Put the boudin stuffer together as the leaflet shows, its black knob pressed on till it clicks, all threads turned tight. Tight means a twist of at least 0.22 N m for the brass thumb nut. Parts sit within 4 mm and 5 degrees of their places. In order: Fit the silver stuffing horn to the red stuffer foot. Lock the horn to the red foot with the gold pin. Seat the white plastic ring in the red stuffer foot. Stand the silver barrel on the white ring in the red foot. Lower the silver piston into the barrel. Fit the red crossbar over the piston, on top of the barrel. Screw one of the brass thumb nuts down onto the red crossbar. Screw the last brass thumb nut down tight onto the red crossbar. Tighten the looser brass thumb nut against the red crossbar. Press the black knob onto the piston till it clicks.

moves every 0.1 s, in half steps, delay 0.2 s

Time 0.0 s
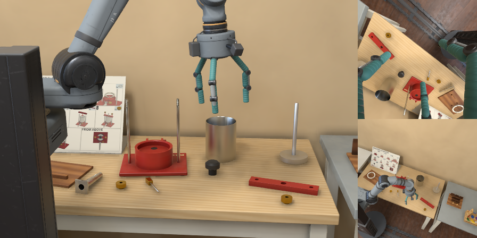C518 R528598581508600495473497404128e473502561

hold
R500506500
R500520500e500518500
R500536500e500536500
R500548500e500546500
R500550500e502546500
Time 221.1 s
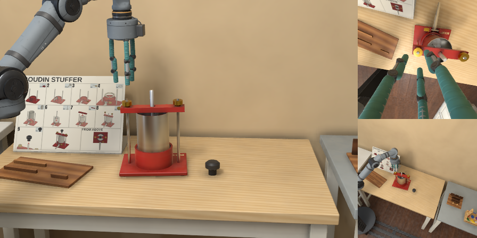C518 R455598667500600500555500584047e418534621

R491494508500432500500
R489502508500434500500
R489508508500440500500
R493508503500454500500
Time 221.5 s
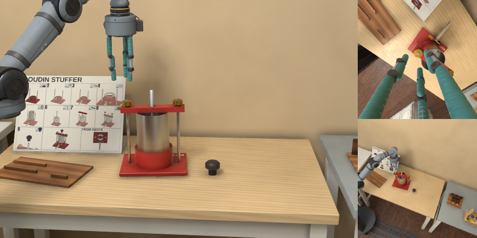C518 R452597669500600500502500600047e418535622

R496506503500468500500
R498502502500484500500
hold
hold
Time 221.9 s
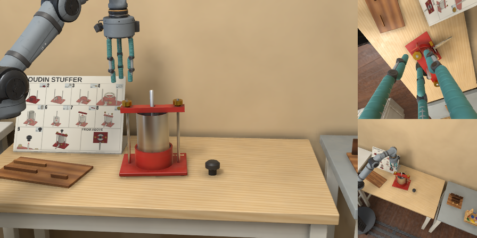C518 R452598669500600500482500598047e417534622

hold
B500499500
B500492500
B500480500
B500466500
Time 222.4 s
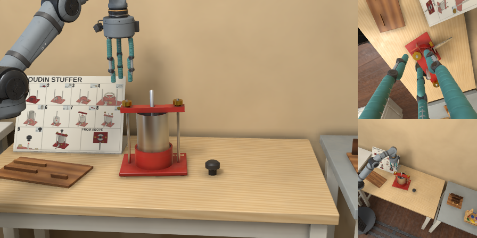C518 R452598669500600500482500598047e418534622

B500453500
B499444499
B499440499
R502500498 B500440500
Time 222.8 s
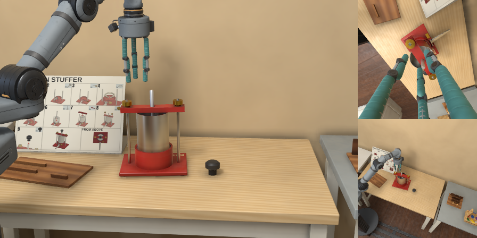C518 R471598667500600500482500598047e437534620

B500443500
B500450500
B500460500
B500473500
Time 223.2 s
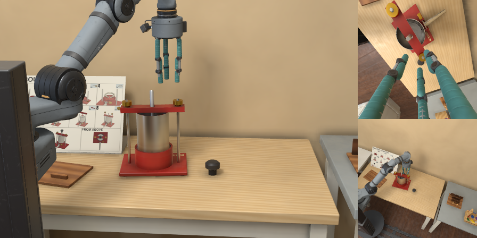C518 R496598664500600500482500598047e461534617

B500488499
hold
hold
hold
